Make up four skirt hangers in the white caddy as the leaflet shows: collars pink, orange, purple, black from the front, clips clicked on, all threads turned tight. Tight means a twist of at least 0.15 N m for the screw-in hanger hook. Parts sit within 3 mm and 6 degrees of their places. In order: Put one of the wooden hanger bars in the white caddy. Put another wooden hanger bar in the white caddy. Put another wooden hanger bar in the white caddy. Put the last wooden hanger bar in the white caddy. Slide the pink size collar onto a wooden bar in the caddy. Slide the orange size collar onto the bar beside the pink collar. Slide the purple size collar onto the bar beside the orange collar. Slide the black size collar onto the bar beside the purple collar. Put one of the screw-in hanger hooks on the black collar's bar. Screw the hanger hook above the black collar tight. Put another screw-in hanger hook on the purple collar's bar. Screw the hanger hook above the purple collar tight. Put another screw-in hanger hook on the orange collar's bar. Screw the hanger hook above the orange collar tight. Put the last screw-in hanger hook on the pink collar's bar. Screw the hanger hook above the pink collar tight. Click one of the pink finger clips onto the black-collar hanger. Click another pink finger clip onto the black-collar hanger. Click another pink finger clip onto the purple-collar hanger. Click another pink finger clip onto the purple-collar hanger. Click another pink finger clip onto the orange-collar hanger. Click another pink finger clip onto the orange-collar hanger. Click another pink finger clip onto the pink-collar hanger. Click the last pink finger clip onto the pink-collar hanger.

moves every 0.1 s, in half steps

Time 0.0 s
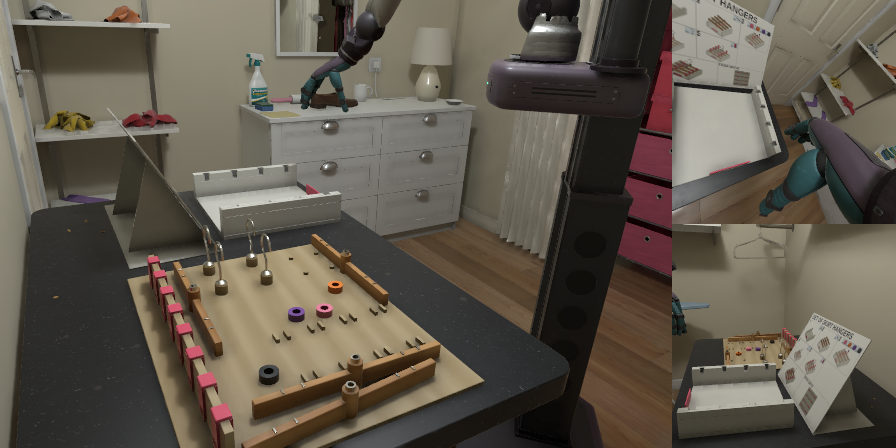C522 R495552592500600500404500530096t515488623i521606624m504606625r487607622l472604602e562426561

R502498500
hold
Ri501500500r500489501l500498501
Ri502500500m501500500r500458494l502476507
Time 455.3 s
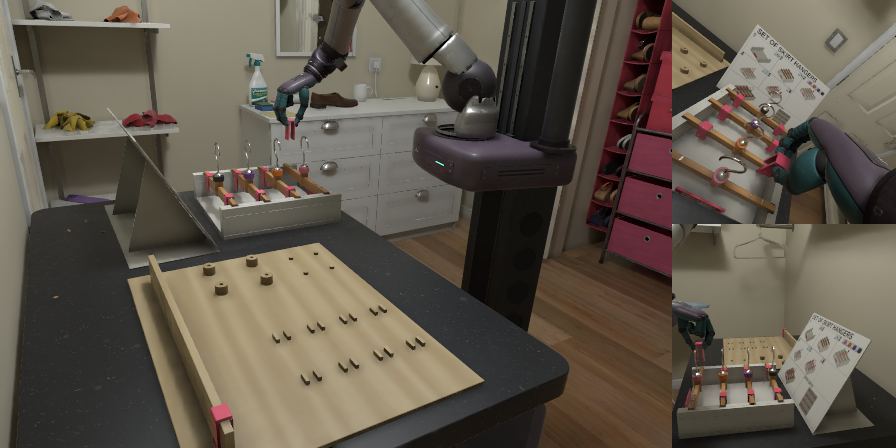C522 R471565594488599494412487455015t515531624i523561625m507560625r490543556l478542550e513468538

R506614580e449588589
R504606546e461576564
R503588522t500516495i500493498
R504554508
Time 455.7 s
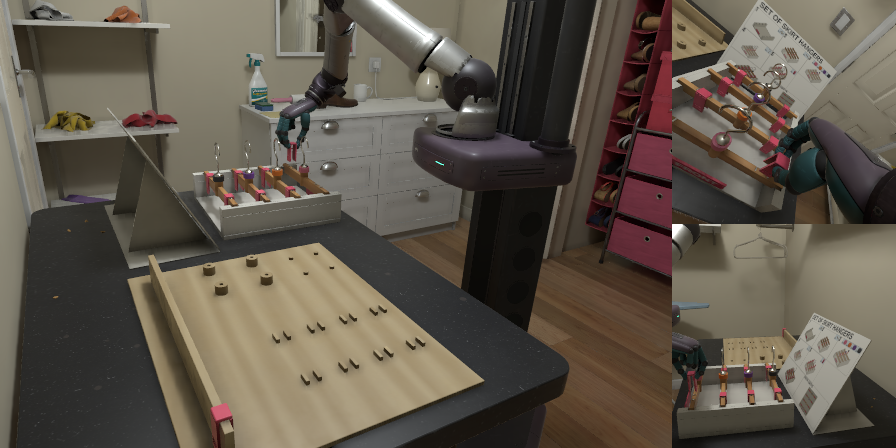C522 R472582603488599494412486455015t515531624i524560625m507560625r490543556l478542550e505481551

R504526502
hold
R502500498502502500500
hold
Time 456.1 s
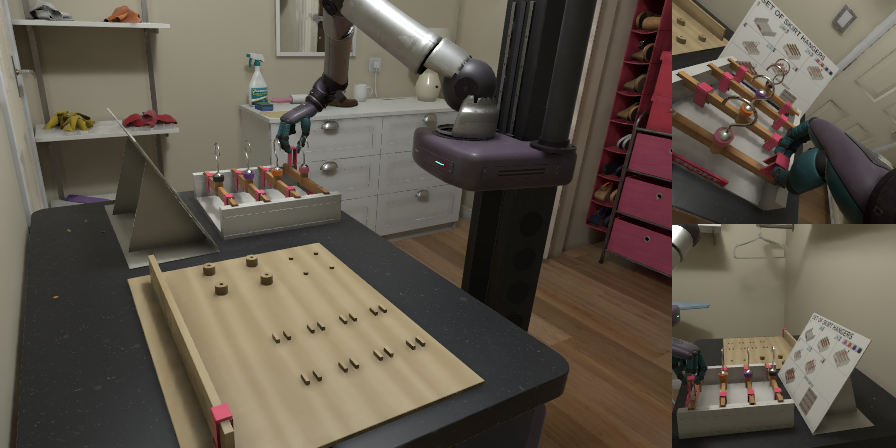C522 R472584603488599494411486456015t515531624i524560625m507560626r490543556l478542550e504483553

hold
hold
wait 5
R504498496
hold
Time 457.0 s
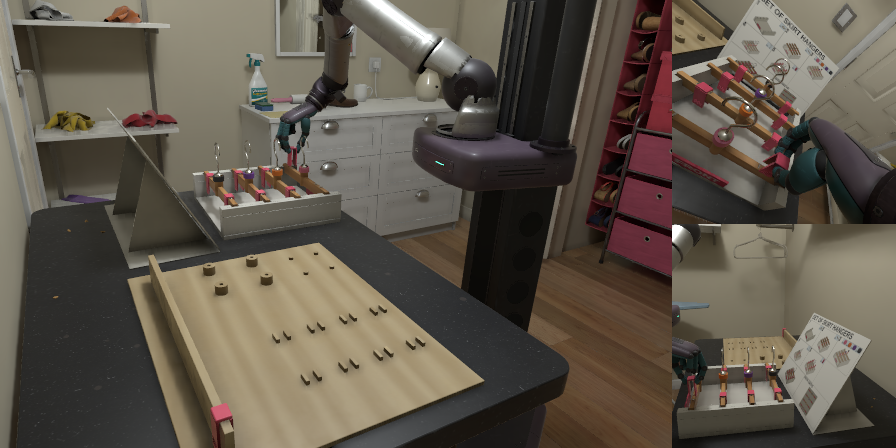C522 R472584603488599495411487456015t515531624i524560625m507560626r490543556l478542550e504483552

hold
hold
hold
R500502498504500498500t502516495m499491496
R498504496508502498500
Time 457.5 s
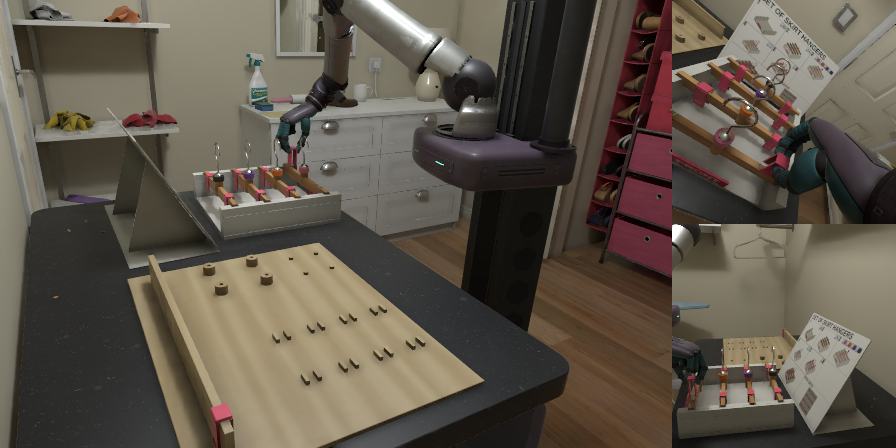C522 R472584602488599496411488456015t515531624i524560625m506560625r490543556l478542550e504483552

R496508496508502498500
R500514496
R500522498
R502528498
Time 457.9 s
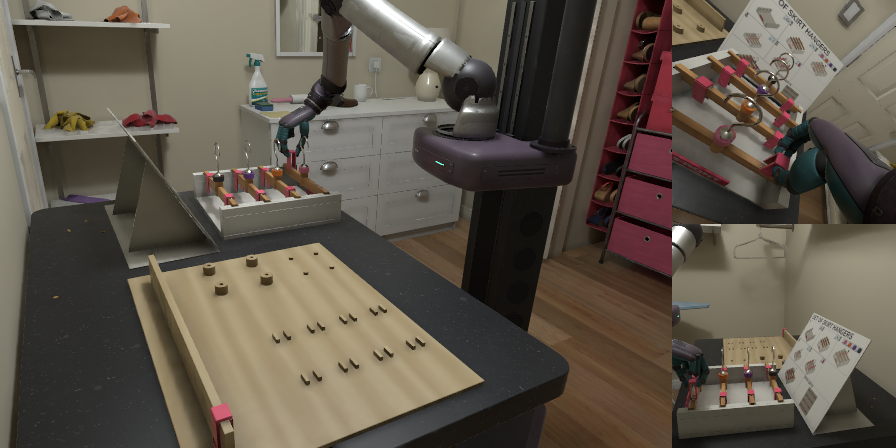C522 R471587602489599498411490456015t515531624i524560625m506560625r490543556l478542550e503483550

R502536500
R502544500
R502544500
R502538500e486530509
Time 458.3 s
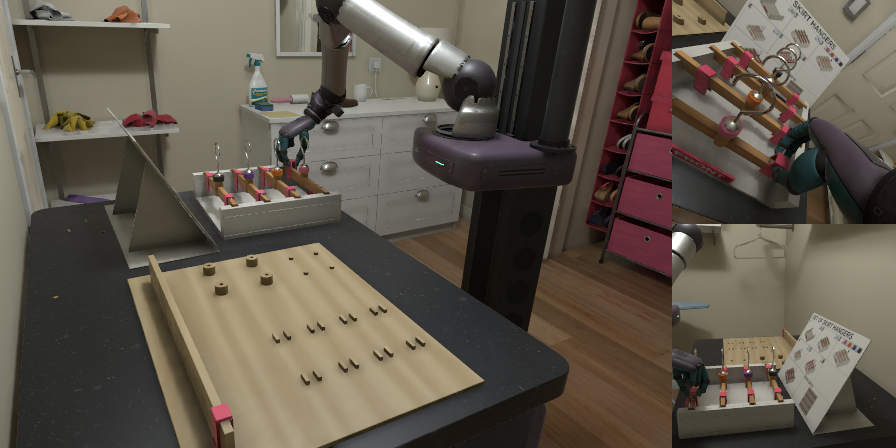C522 R471594602489599499411490456015t515531624i524560625m506560625r490543556l478542550e502487553

R502528500e490522505
R502518500
R502510498
R504504496
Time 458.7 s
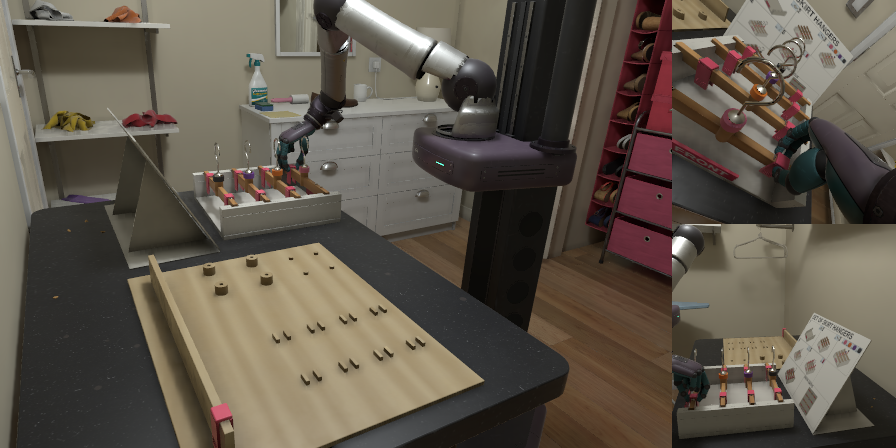C522 R471598602489599499411490456015t515531624i524560625m506560625r490543556l478542550e501490554

R504506496
R502510498
R502516500
R502520500
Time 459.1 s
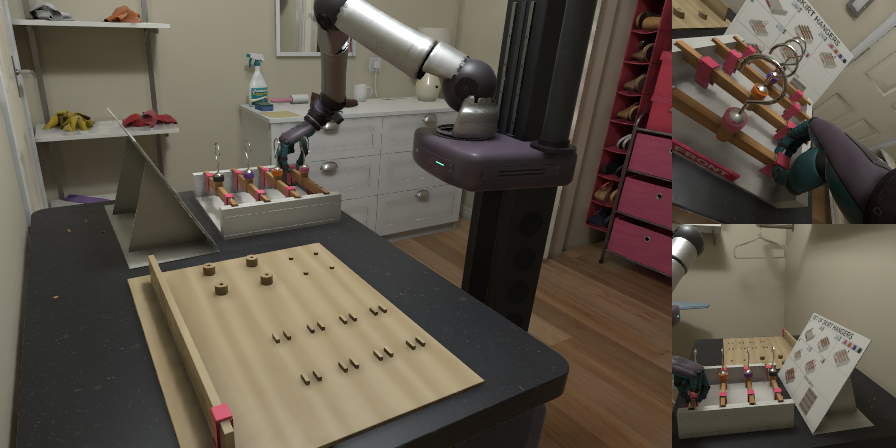C522 R471598602489599499411489456014t515531624i524560625m506560625r490543556l478542550e500491554

R502520500
hold
R502508498
R502498498
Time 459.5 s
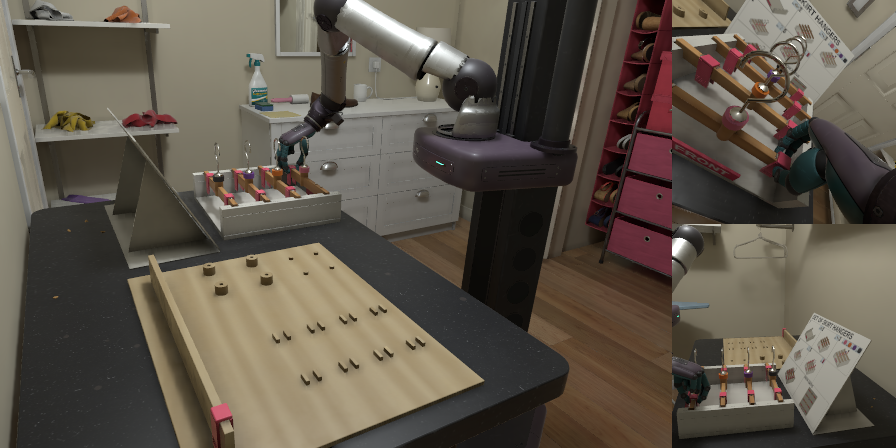C522 R471599602489599499411489456014t515531624i524560625m506560625r490543556l478542550e500491554

R502492498
R502486498
hold
R502488498
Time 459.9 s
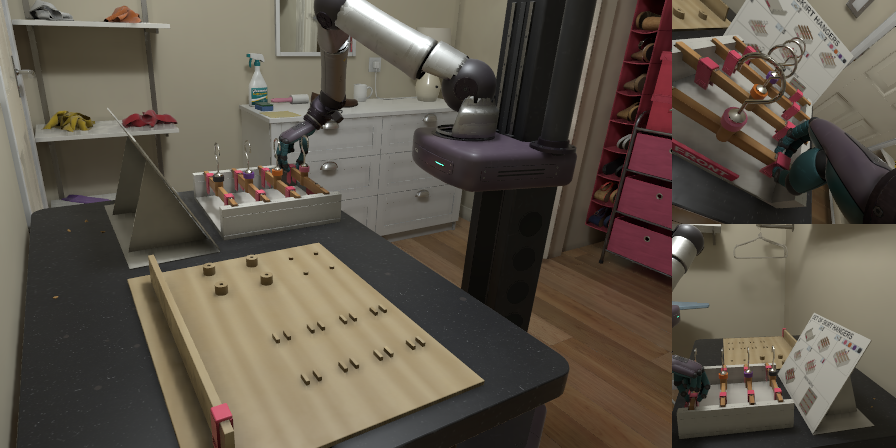C522 R471598602489599499411490456015t515531624i524560625m506560625r490543556l478542550e501490554

hold
hold
hold
R502502498t502513497i499495499m500494498
Rt501504499i500498499m500498499
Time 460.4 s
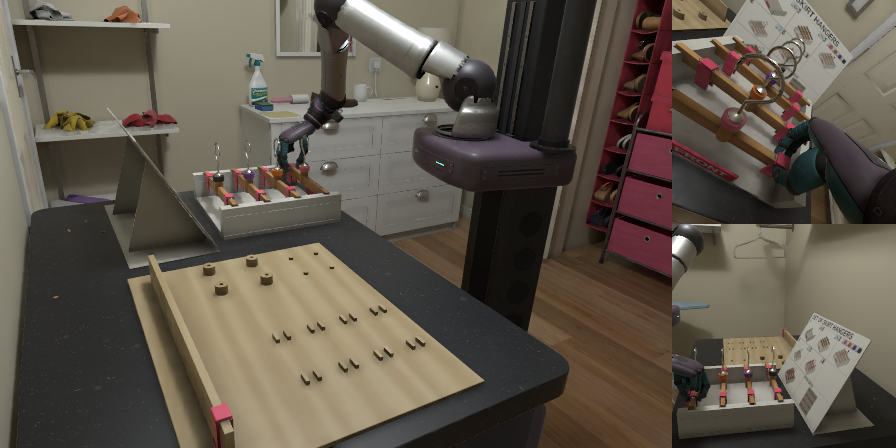C522 R471598602489599499411490456015t515530624i524560625m506560625r490543556l478542550e501490554

R502478498t500499500i500501500m500501500
R502442496t500497500i500503500m500503500e511466477
R499396486t500496500i500505500m500505500e522436455
R494368470t500492500i500510500m500510500r500498503l500499503e533416436
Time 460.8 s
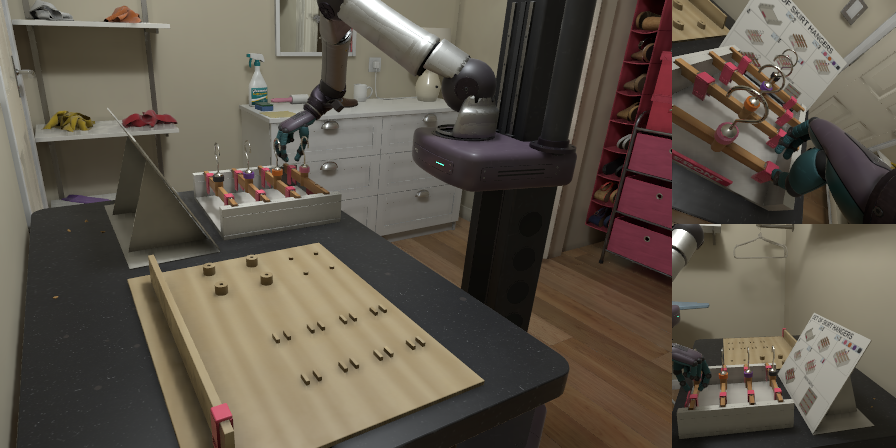C522 R471587601489599499411490456023t515526624i525564625m506564625r490543556l478542551e502485551

R485360445t500495500r501497504e544404418
R480370417i499505500r500498506l501498506e551406403
R474390389l501499503e556412391
R471412367l500500502e564422386
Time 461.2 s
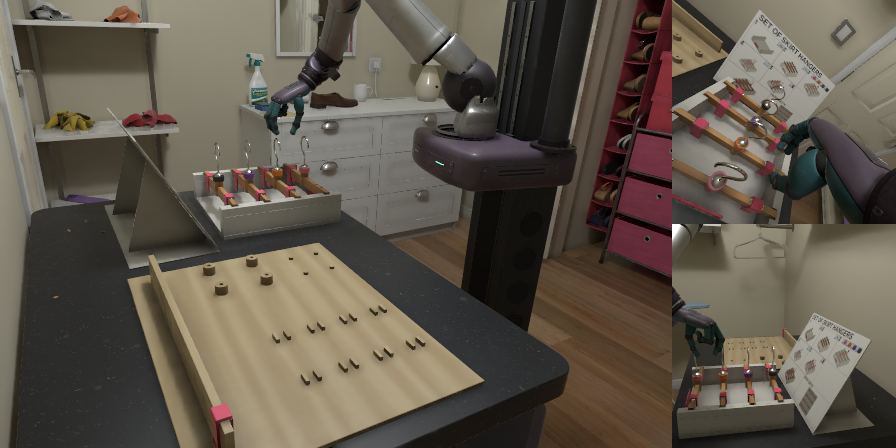C522 R467566587489599499411490456034t514522624i524571625m506572625r490540562l479540556e510469535

R470434353500498498500r500500502l500500502e568430386
R472452345500498496500r500500502e574440392
R475468341502498494500r500500502e577450400
R477478337502500494500r500500502l500500502e577458408
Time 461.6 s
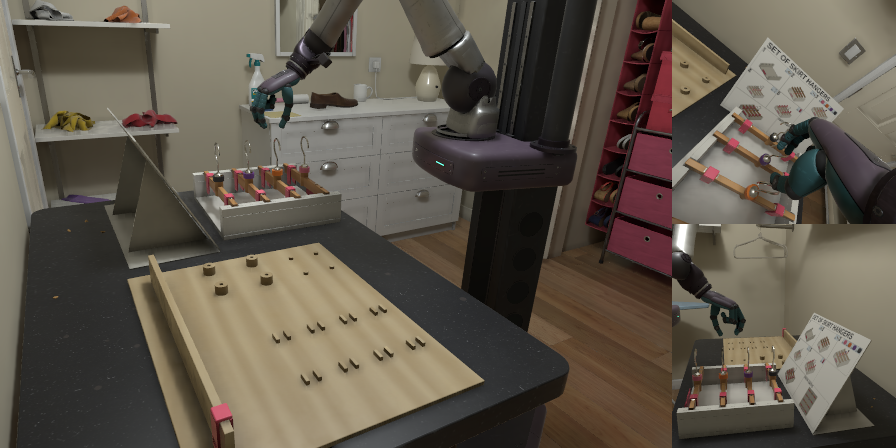C522 R462558561491600499411492456034t514522624i524571625m506572625r490540564l478539558e523458517

R479488335502500492500e576466416
R481494335502500492500e572474424
R483500335504498492500l501500501e566484432
R485504337504498492500e561490435
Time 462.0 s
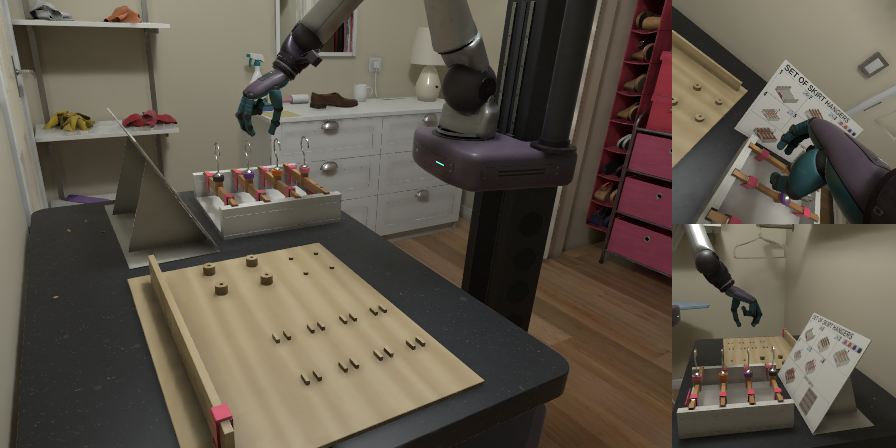C522 R459558533496600501411497455034t514522624i524571625m506572625r490540566l479539560e535454503

R487508336504498492500e551498437
R489510336502500494500e545504438
R491512334502500496500
R493516336
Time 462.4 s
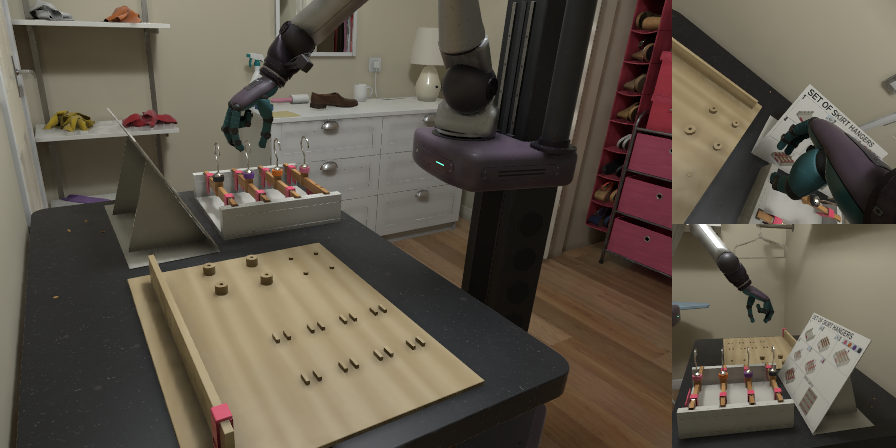C522 R457559505500600503411501455034t514522624i524571625m506572625r490540566l479539560e543454493

R497518336500498498500e529518440
R499520338498498500500e527524438
R501520338496498504500e525526439
R503522338494498508500e525528443
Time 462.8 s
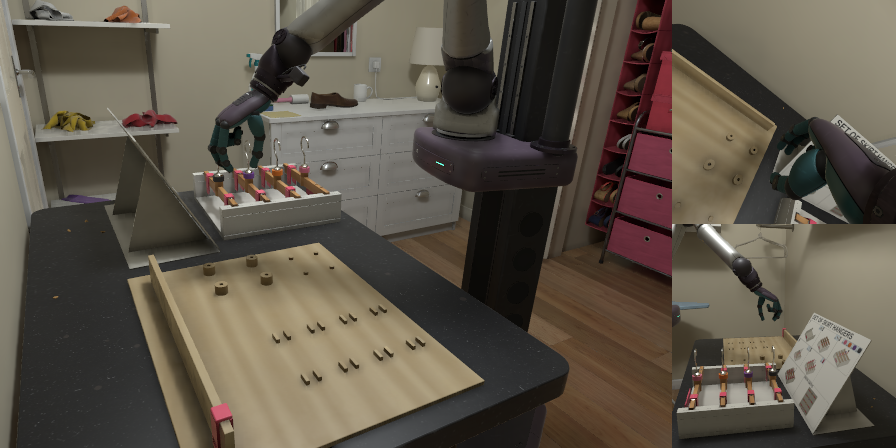C522 R457563477500600502411501454034t514522624i524571625m506572625r490540566l479539560e548457482

R505524339493498510500e523528445
R507524339493498512500e521532447
R510526341491498515500e519534447
R514526341491498515500e519538445
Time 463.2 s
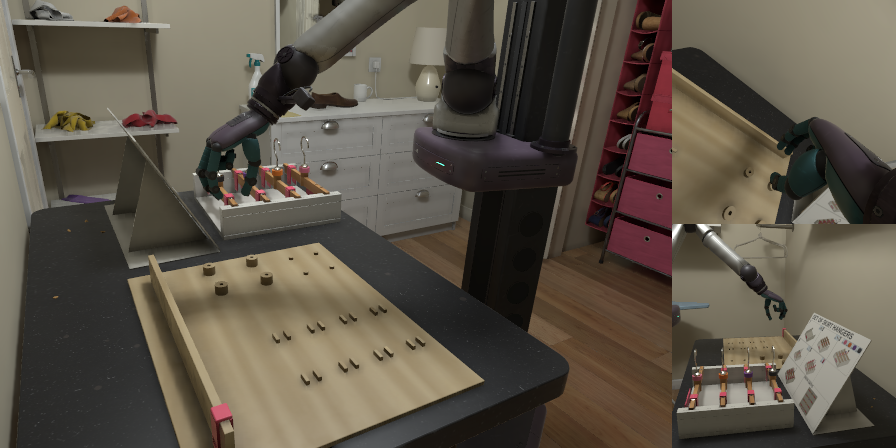C522 R457568449493600498412493453034t514522624i524571625m506572625r490540566l479539560e552462473

R516528341491498515500e519544443
R516528341491500515500e521550441
R518530341491500515500
R520528345491500513500
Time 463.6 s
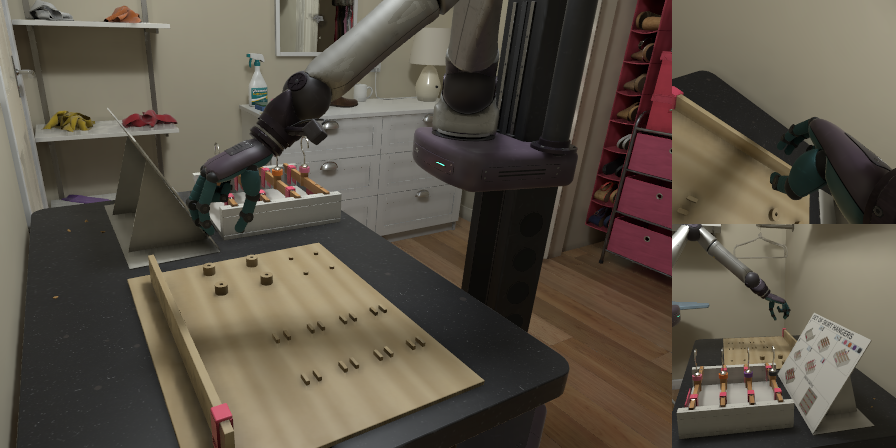C522 R460573422485599493413483454034t514522624i524571625m506572625r490540566l479539560e556470463

R520526357493498510500e521564441
R517522373494498508500
R519524375494498508500
R523528363494500508500
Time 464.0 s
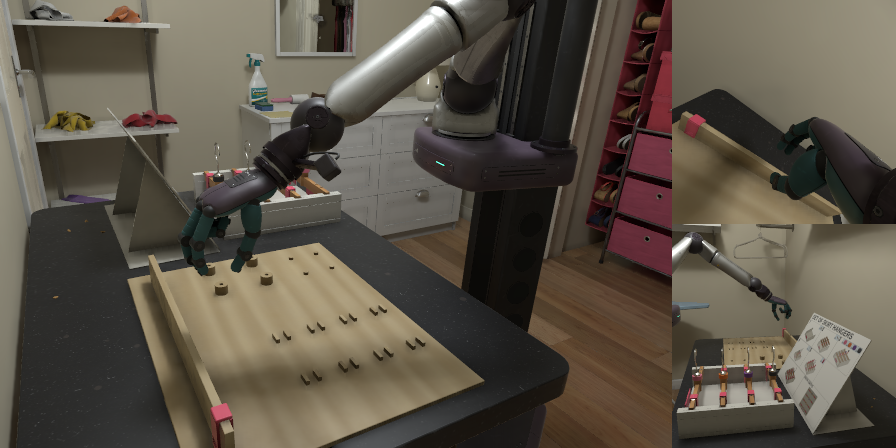C522 R463578399480598490414478453034t514522624i524571625m506572625r490540566l479539560e562484452

R528532352494500506500
R532536346496500506500
R536542350e538680458
R539550360e513666477
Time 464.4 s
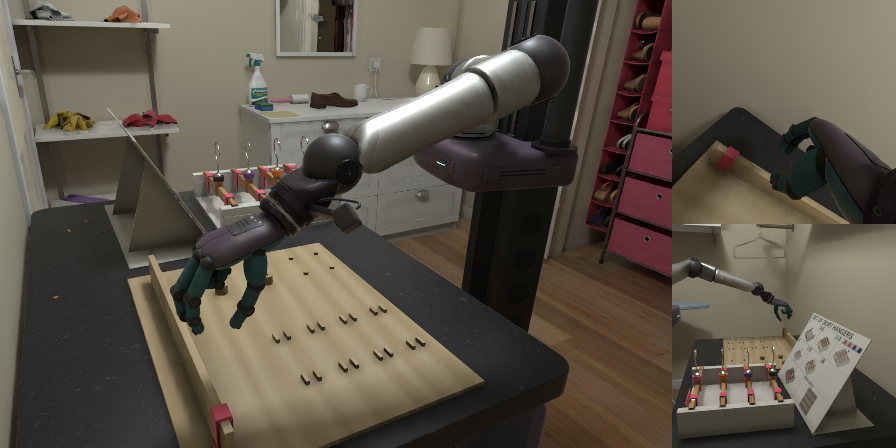C522 R468584373478597489415475453034t514522624i524571625m506572625r490540566l479539560e574513440

R536558386
R528562422
R516552457
R509530481
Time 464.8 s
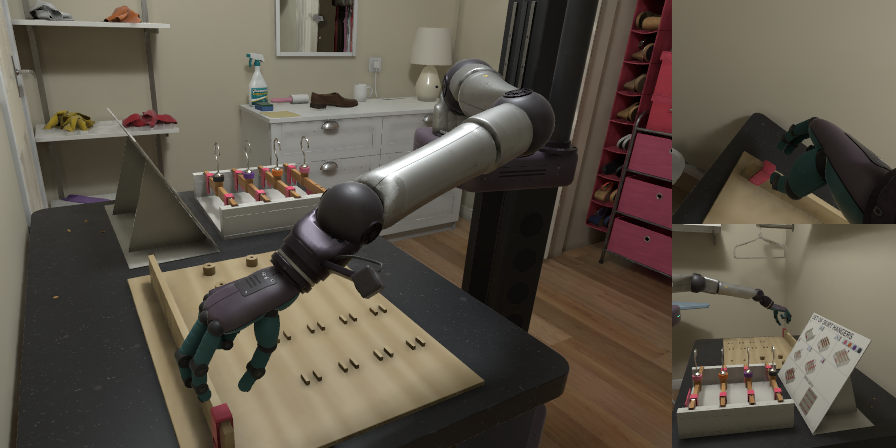C522 R472594360477597489415475454034t514522624i524571625m506572625r490540566l479539560e571532439

hold
hold
hold
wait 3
R500496506
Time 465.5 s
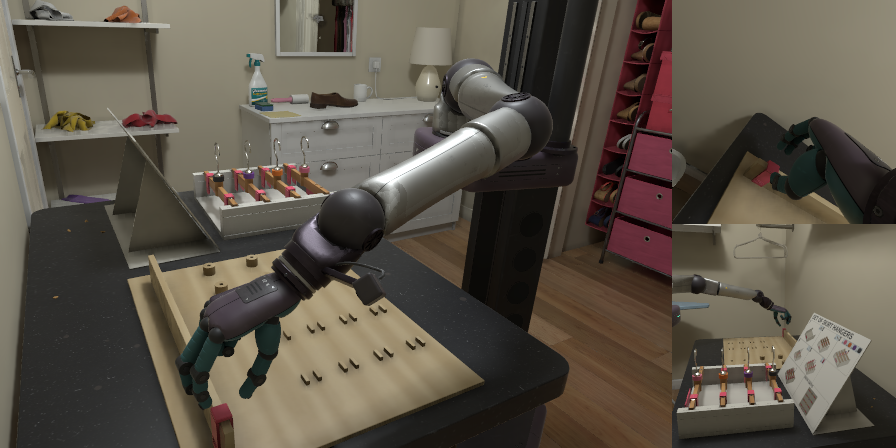C522 R472595359477597488415474454034t514522624i524571625m506572625r490540566l479539560e571534439

R498496506
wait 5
R502498504
hold
hold
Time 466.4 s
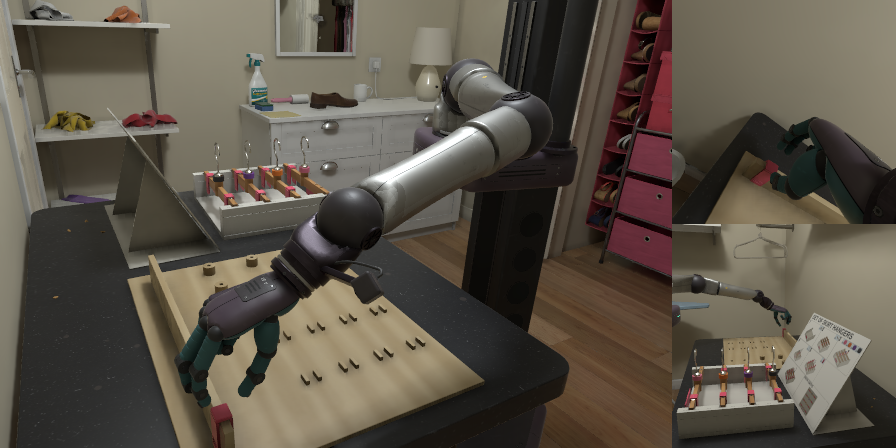C522 R472595360477597488415474454034t514522624i524571625m506572625r490540566l479539560e571533439

hold
R496516502498500500500
R492536504
R492550504
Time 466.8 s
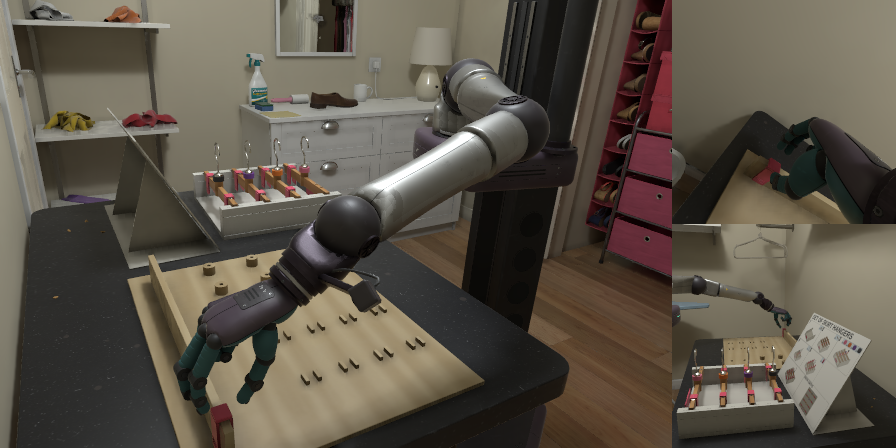C522 R471598360477597487415474454034t514522624i524571625m506572625r490540566l479539560e570535439

R496548504
R500532502
hold
hold
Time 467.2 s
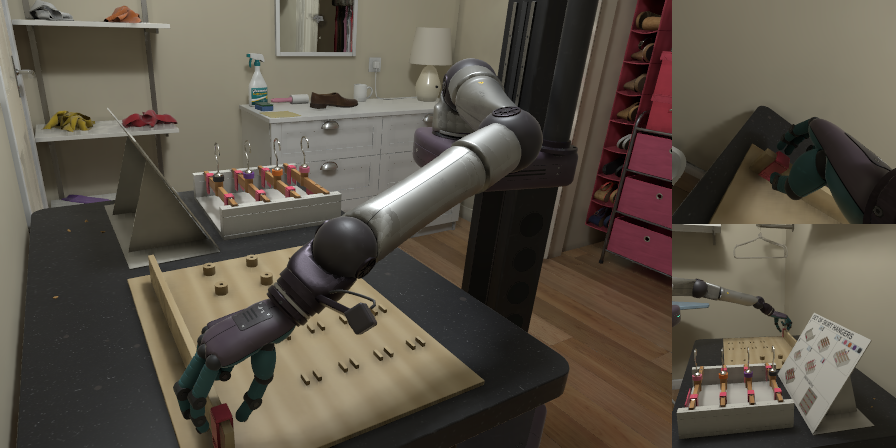C522 R471604360477597487415474454034t514522624i524571625m506572625r490540566l479539560e569539439

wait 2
Rt501505500i500496500m500495500
hold
Ri500495500m500495500
Rt500504500i500495500m500495500
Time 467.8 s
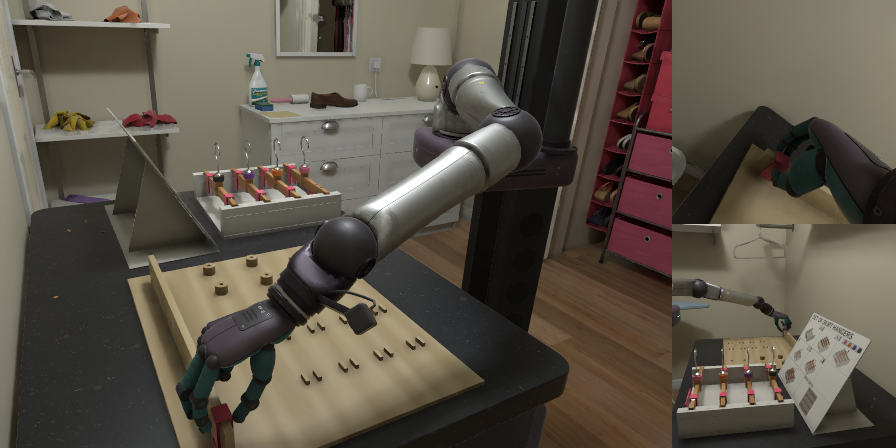C522 R471604360477597487415474454025t515527624i524567625m506567625r490540566l479539560e568539439

Ri500495500m500495500
Rt500503500i500495500m500495500
Rt500504500i500495500m500494500
Rt500499500i500495500m500497500
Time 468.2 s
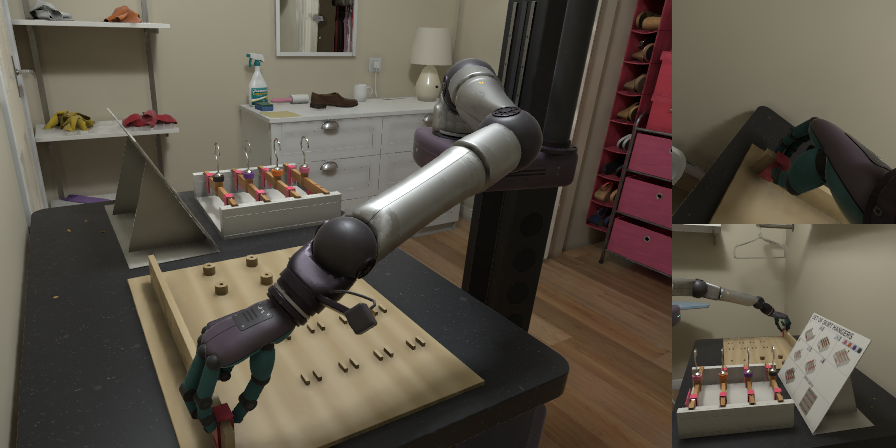C522 R471604360477597487415474454018t515529624i524562626m506562626r490540566l479539560e568539439

Rt500505499i499498499m500497498l500500499
Rt501512497i499495498m500495497r500500497l500500497
Rt502518494i499493497m499492496
Rr500500497
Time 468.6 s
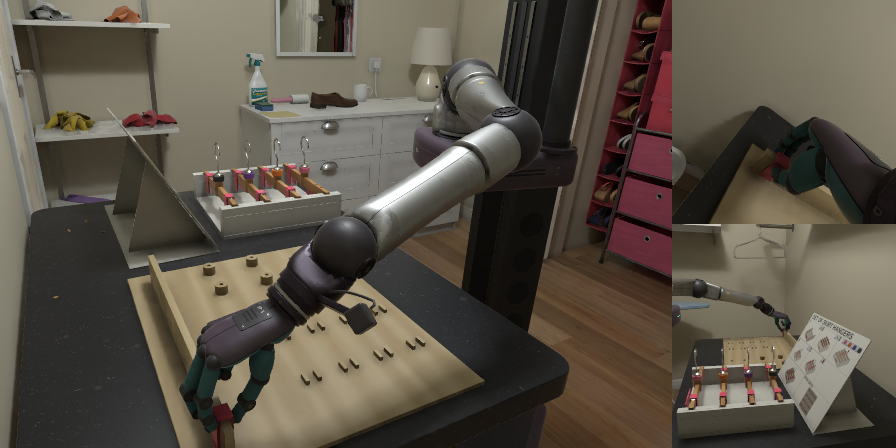C522 R471604360477597487415474454016t515530624i524561625m506561625r490540564l479539557e568539439

Rt501517495i499491497m499491496r500500497l501501498
Rt501516495l501501498
Rr500500497l501501498
Rr500501497l500500498
hold
Rr500501497l500500498
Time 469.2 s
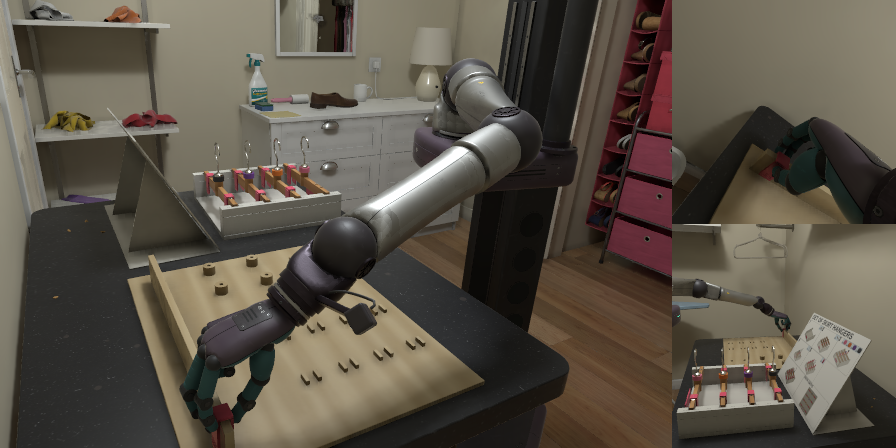C522 R471604360477597487415474454015t515531624i524561625m506561625r490541559l479540554e568539439

R500494504
R500482504
R502464504r500501499l500501498e510488499
R502440504
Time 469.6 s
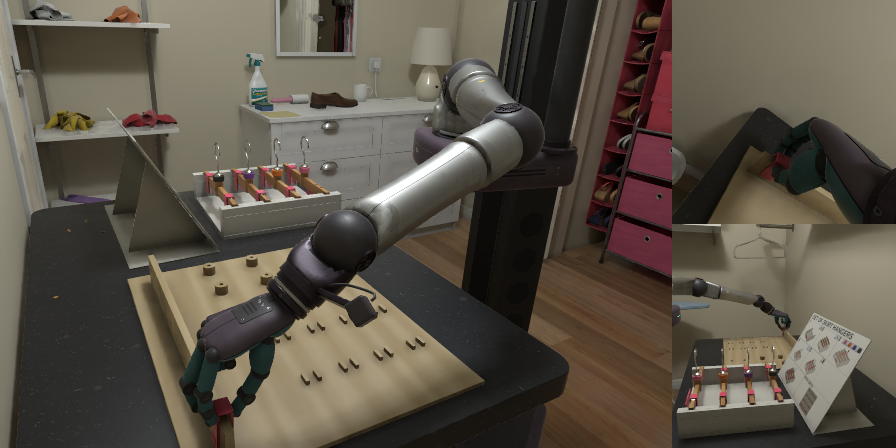C522 R471601360477597487415474454015t515531624i524561625m506561625r490542557l478541551e569538439

R500416504
R497384510r499501499
R491360521
R480350543e514396505
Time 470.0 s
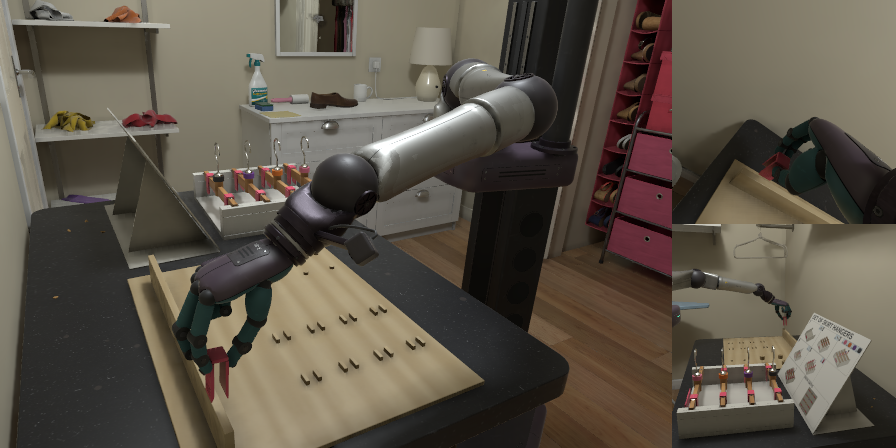C522 R470581361477596487415474454015t515531624i524561625m506561625r490543556l478542551e571526439

R468356568
R457376596
R452396617
R451420635e490380535
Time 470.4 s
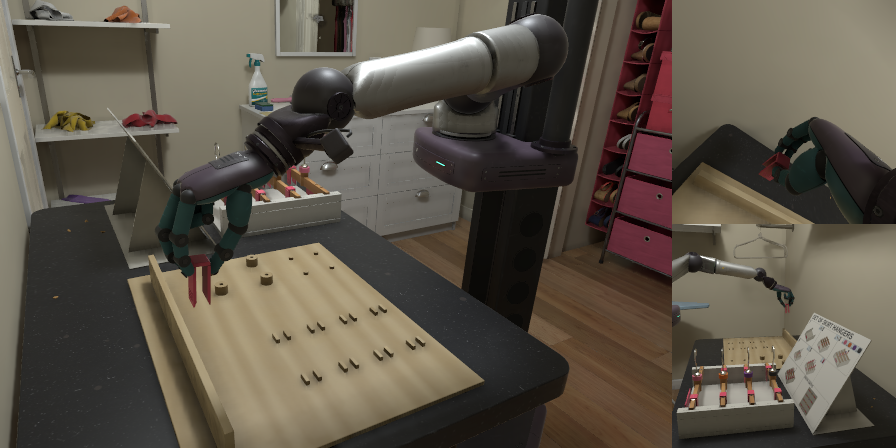C522 R462561377477596487415474454015t515531624i524561625m506561625r489543556l478542551e572506441

R452440647
R456458657502502500500
R463470660e463380566
R471480664e456382578
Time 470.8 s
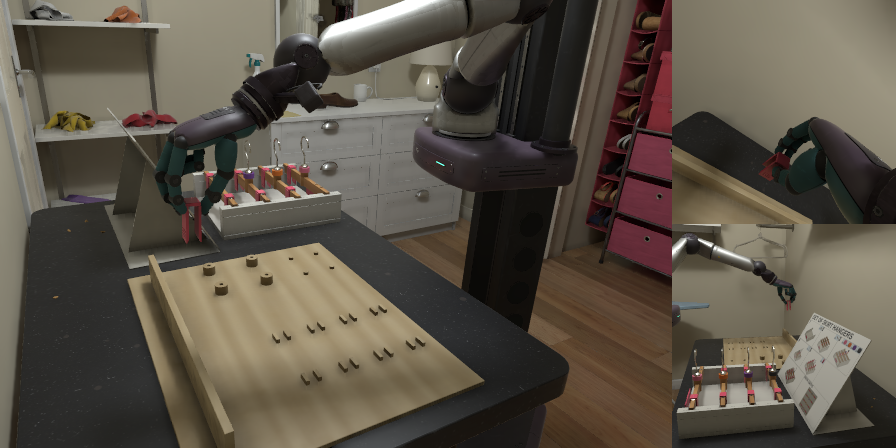C522 R454554403477597487415474455015t515531624i524561625m506561625r489543556l478542551e568485450

R477488665502500500500e449386591
R483496665e447398595
R489502665e458422582
R495508663
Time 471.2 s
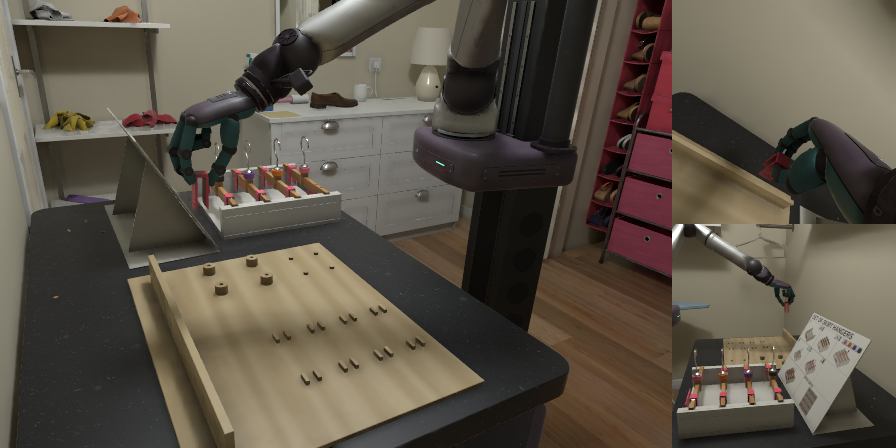C522 R451553430477597487415474455015t515531624i524561625m506561625r489543556l478542551e559467466

R501510662504500500500
R505514662
R509514664
R513518666
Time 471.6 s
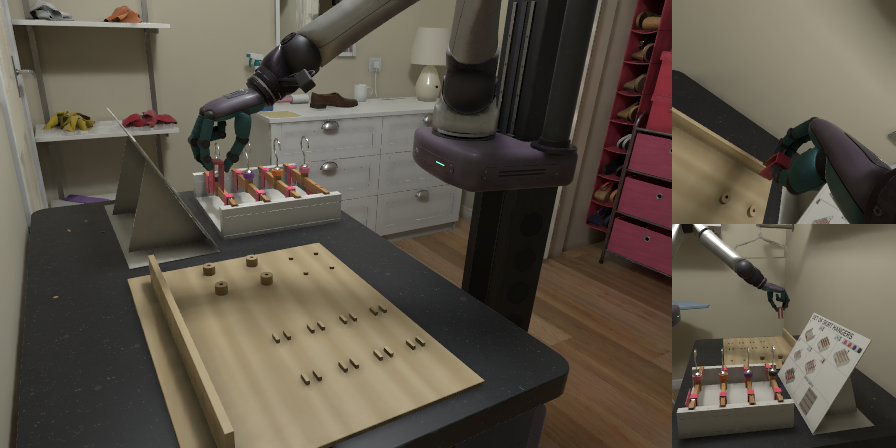C522 R451556457477597489415475454015t515531624i524561625m506561625r489543556l478542551e557462471

R519518665
R525522667i498491497m500492497
R531522665502500498500
R539526662
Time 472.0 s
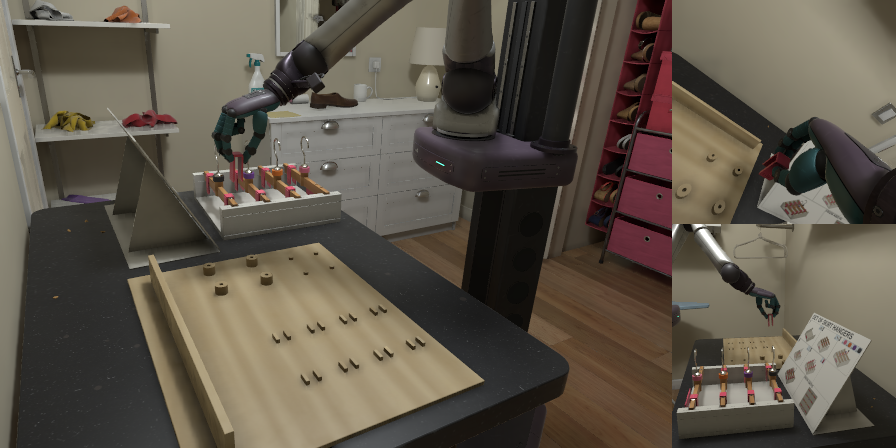C522 R455560485478597489415475454015t515531624i524561625m506561625r489543556l478542551e551461475

R543526660
R549528660
R554528657e420514540
R560530655500502498500e412520547
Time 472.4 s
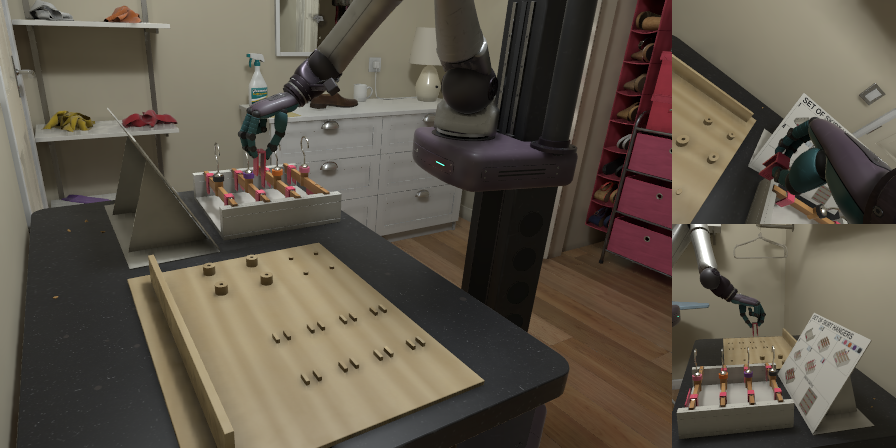C522 R463565512478597490414476454015t515531624i524561625m506561625r489543556l478542551e539462481

R564530651e405524557
R570532648e400528571
R576534646e396534586
R584536642e397540600
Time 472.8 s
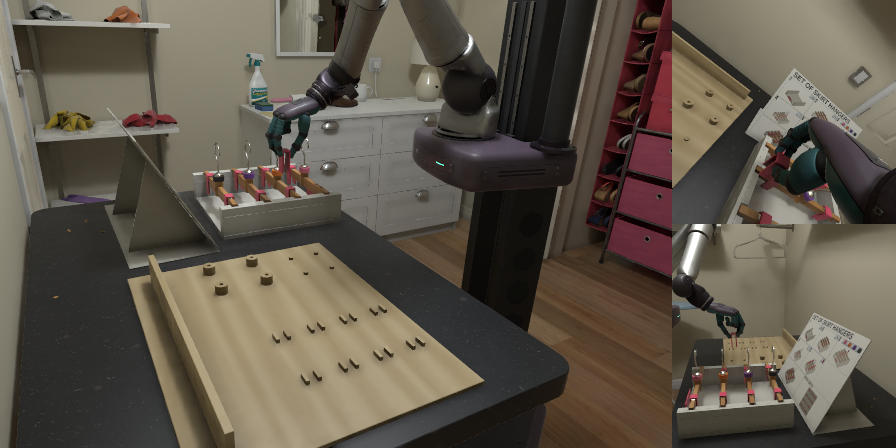C522 R475570537478597490414476455015t515531624i524561625m506561625r489543556l478542551e522467492

R587540636502500500500e400548614
R589546621e408554621
R584552604e418560621
R564556573e435560600
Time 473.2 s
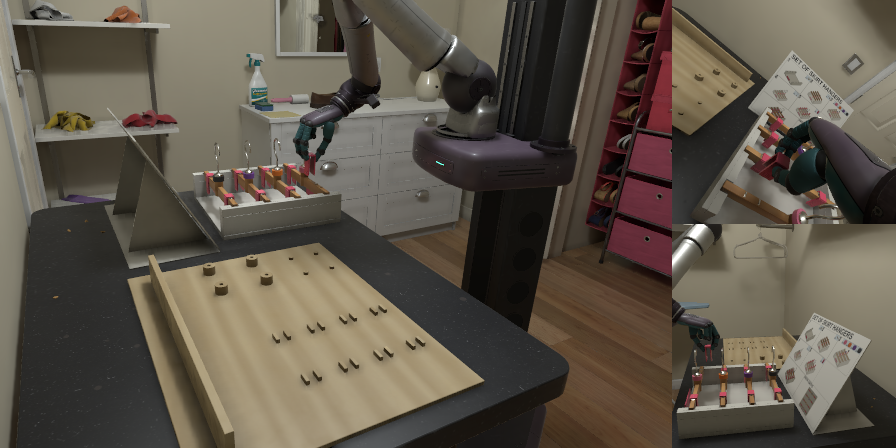C522 R489578557478597491414476455015t515531624i524561625m506561625r489543556l478542551e506475512

R542554544e454554573
R521538519e472538540
hold
hold
